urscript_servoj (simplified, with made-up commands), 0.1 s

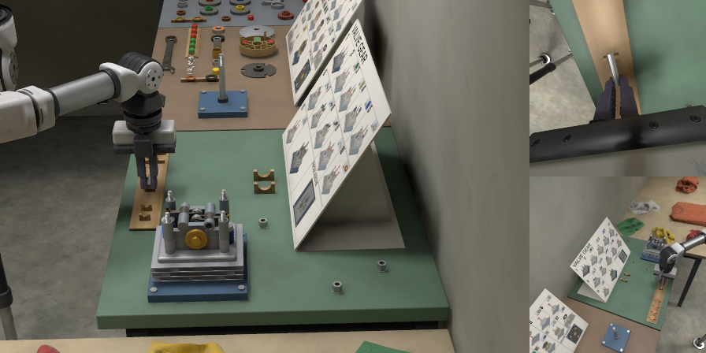R joints 89 99 -87 138 -82 85 -42, 544 -105 32, -1 0 -100, 100 1 -1, 8. Torso joints 584. Base. Camera 749 -1532 890, 1 86 -51, 100 -2 -1
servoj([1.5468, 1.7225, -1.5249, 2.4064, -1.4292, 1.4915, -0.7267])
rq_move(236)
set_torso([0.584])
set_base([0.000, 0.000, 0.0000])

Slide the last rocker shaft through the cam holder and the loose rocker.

servoj([1.5522, 1.7271, -1.5122, 2.3986, -1.4174, 1.4971, -0.7387])
rq_move(255)
set_base([0.000, 0.000, -0.0001])
